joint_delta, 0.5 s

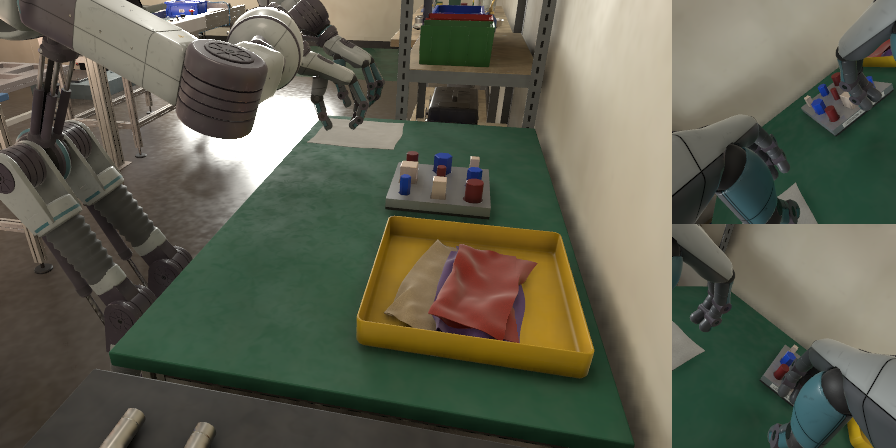R joints 95 18 -90 122 -154 99 -89, 573 144 938, 13 -1 -99, 98 12 13, 40, tips 21 28 153, 30 88 155, 6 88 154. L joints 82 85 -77 134 35 -51 61, 577 338 939, 14 0 -99, -98 13 -14, 40, tips 21 -28 153, 30 -88 155, 6 -89 155. Torso joints 470. Base. Camera 840 -1034 1303, -20 86 -47, 97 23 0

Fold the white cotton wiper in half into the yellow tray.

R557364439382577472579499t500500500i500500500m500500500 L476592497423622631361499t500500500i500500500 B500500500
